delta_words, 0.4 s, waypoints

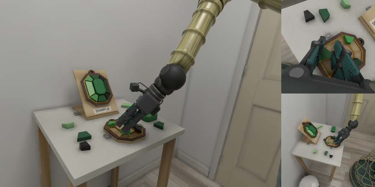R -29 258 532, -61 79 5, 9 0 100, 24. Base. Camera 325, 3 26 96, 99 -11 0

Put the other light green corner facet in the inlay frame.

R right 2 down 5 away 3 ccw 3 close 24
